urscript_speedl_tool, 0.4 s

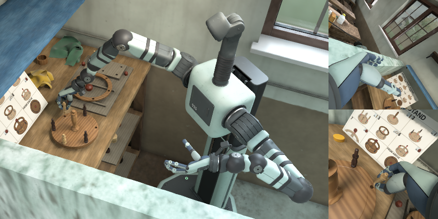R -341 1470 1401, -6 94 -32, -99 -2 11, 11, tips 12 28 104, 20 51 105, 5 51 105, -8 36 47. L 145 1107 879, -80 -10 59, 60 -25 76, 81, tips 13 10 103, 18 -89 104, 3 -89 105, -11 -90 102. Base. Camera 1553, 7 72 70, 100 -9 0

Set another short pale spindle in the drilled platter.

speedl(in_tool([-0.006, 0.003, 0.037, 0.01, 0.00, 0.02]), a=5) # right
rq_move(255) # right
set_thumb([0.000, 0.000, 0.000]) # right
set_index([0.000, 0.000, 0.000]) # right
set_middle([0.000, 0.000, 0.000]) # right
set_ring([0.000, 0.000, 0.000]) # right
speedl(in_tool([0.000, -0.001, 0.000, 0.00, 0.00, 0.00]), a=5) # left
rq_move(0) # left
set_thumb([0.000, 0.000, 0.000]) # left
set_index([0.000, 0.000, 0.000]) # left
set_middle([0.000, 0.000, 0.000]) # left
set_ring([0.000, 0.000, 0.000]) # left
set_base([0.000, 0.000, 0.000])
